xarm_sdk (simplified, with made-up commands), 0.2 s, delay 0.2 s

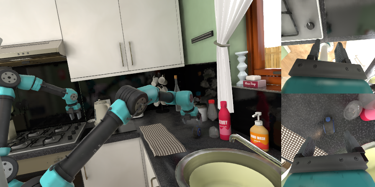R 841 -430 121, 47 0 -88, -1 -100 0, 85. L 559 378 184, 14 8 -99, 50 -87 0, 44. Camera -161 -808 488, 79 59 -14, 58 -80 -13
right.set_servo_cartesian([840.9, -430.0, 120.5, -179.8, -28.0, -0.7])
right.set_gripper_position(771)
left.set_servo_cartesian([558.8, 378.1, 183.7, -179.9, -9.4, 30.1])
left.set_gripper_position(398)

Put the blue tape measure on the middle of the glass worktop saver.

right.set_servo_cartesian([866.0, -434.7, 60.8, -179.8, -28.1, -1.5])
right.set_gripper_position(599)
left.set_servo_cartesian([559.0, 378.2, 183.7, -179.9, -9.4, 30.1])
